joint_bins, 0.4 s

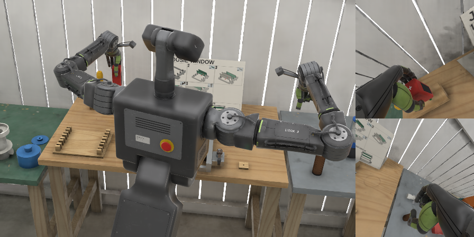R joints 115 88 -93 118 82 -77 31, 420 -393 302, 1 1 -100, 100 -1 1, 10, tips 18 29 106, 18 65 108, 6 43 74, -10 40 66, -21 39 60. L joints 75 63 -64 75 61 -70 33, 586 486 202, -2 -1 -100, -93 -37 2, 56, tips 15 -10 125, 21 -81 125, 4 -81 125, -12 -83 122, -27 -83 111. Torso joints 446. Base. Camera -1128 -482 1134, 80 30 -52, 37 -93 3

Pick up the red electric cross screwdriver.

128 128 128 128 128 128 128 24 128 128 128 128 128 128 128 128 128 128 128 128 128 128 128 118 129 127 129 125 139 132 132 127 128 128 128 128 128 129 128 128 128 128 128 128 131 128 128 128 128 128
